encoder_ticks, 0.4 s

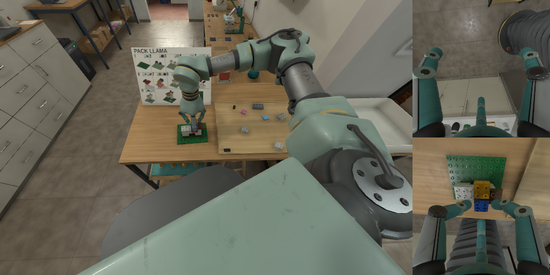R joints 94 37 -102 109 -119 95 2, 469 -161 965, 0 0 -100, -76 -65 0, 42, tips 0 -29 147, 25 15 146, -25 15 146. L joints 17 109 0 121 -104 117 -99, 291 449 1166, 0 0 -100, 0 -100 0, 142, tips 0 82 147, 71 -41 147, -71 -41 147. Torso joints 418. Base. Head -27 56. Camera 88 -30 1440, 50 -25 -83, -45 -89 0
3112,2467,882,3285,689,3126,2074,42,0,-29,147,25,15,146,-25,15,146,2239,3293,2053,3429,868,3374,918,142,0,82,147,71,-41,147,-71,-41,147,418,0,0,2048,1743,2685

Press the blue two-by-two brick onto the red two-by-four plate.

3110,2468,881,3284,688,3124,2073,28,0,-21,146,20,12,146,-19,10,146,2239,3293,2053,3429,868,3374,918,142,0,82,147,71,-41,147,-71,-41,147,418,0,0,2048,1743,2685
